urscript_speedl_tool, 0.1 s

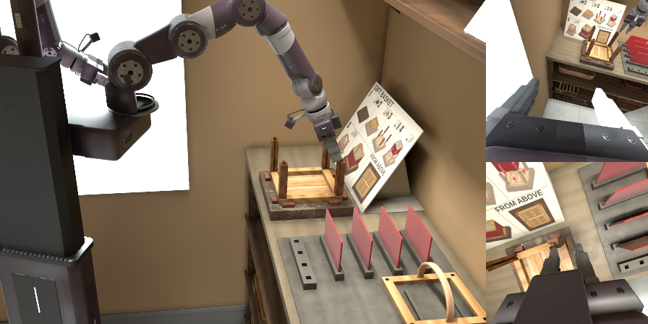R 264 722 1472, 40 92 -3, -5 0 -100, 30. L -368 592 1689, 82 54 18, 21 1 -98, 94. Base. Camera 1762, 0 45 89, 100 0 0

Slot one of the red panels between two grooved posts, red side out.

speedl(in_tool([0.006, 0.141, 0.010, -0.35, -0.10, 0.94]), a=5) # right
rq_move(184) # right
speedl(in_tool([0.000, 0.000, 0.000, 0.00, 0.00, 0.00]), a=5) # left
rq_move(0) # left
set_base([0.000, 0.000, 0.00])
